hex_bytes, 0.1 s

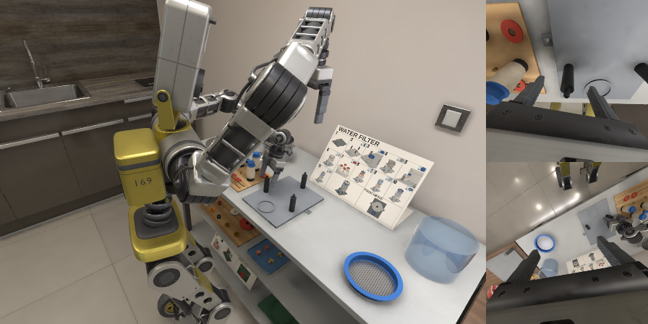R 172 253 679, 0 100 0, -40 0 92, 110. L 125 688 971, -24 97 -10, 39 0 -92, 84. Base. Camera 767, 1 53 85, 100 -3 0

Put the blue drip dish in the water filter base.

8008008008008008000007A67CA7158008008003D5800800800
